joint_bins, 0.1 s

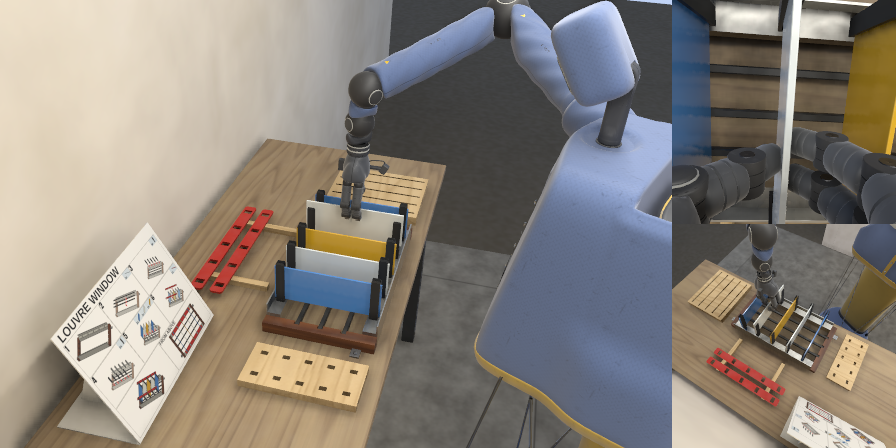R joints 109 37 -118 111 -67 10 49, 713 -172 169, -2 6 -100, -40 92 6, 0, tips 0 -11 176, 15 9 177, -15 9 178. Torso joints 728. Base. Camera -242 1155 1213, 51 -66 -55, -78 -62 3

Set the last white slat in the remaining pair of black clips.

126 128 127 127 129 126 128 0 128 128 128 128 128 128 128 128 128 129 128 128 128
